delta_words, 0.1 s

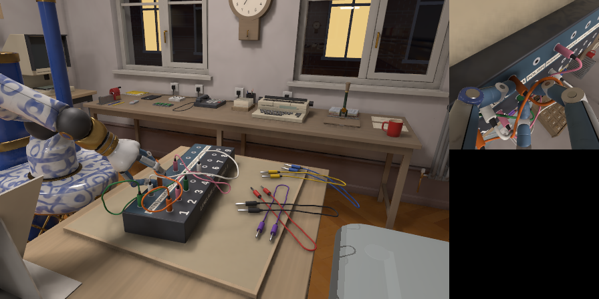R -185 369 749, 64 68 35, 60 -73 33, 25, tips 0 -22 147, 17 9 145, -18 10 146. Base. Camera 478, 0 36 93, 100 -1 0

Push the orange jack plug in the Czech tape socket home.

R left 1 up 5 tipaway 0 open 16t500500500i512505501m489505501 B500500500
